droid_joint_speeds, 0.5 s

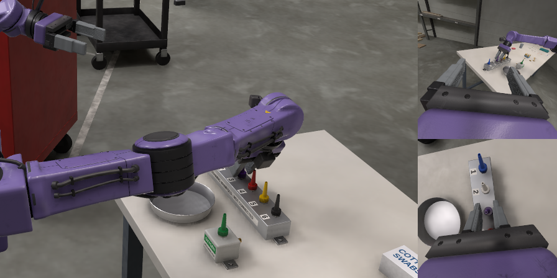R joints 95 8 74 40 111 83 -92, 658 -2 60, -2 53 -85, 100 3 0, 27. L joints 112 124 78 129 -19 -47 131, 427 358 241, 74 -67 -11, -67 -74 0, 94. Torso joints 652. Camera -22 -1131 819, 41 78 -47, 90 -43 8

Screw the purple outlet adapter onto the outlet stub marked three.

[0.21, 0.34, -0.17, 0.88, -0.21, -0.90, 1.85, 1.00, 0.00, -0.01, -0.01, -0.01, 0.00, 0.00, -0.01, 0.00, 0.000]
